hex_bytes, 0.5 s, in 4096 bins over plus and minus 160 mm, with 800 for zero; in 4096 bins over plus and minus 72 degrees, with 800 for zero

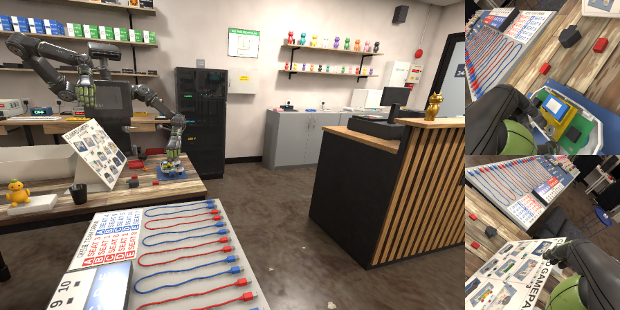R -709 137 1132, 0 100 0, 41 0 -91, 96, tips 15 -12 123, 21 106 124, 4 106 125, -13 107 122, -28 104 102. L -323 439 1150, 1 100 2, 3 -2 100, 11, tips 15 -29 124, 15 -66 125, 6 -44 74, -10 -40 66, -21 -39 60. Base. Camera 1244, 1 32 95, 100 -4 0

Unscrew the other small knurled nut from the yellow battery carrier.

7FC80A8048008008000008008008008008008008008008008008008008008008008287F97F98007FE812FFF8197477CA81A8B27C88027FE7B58018017B280A7F07C0800800800
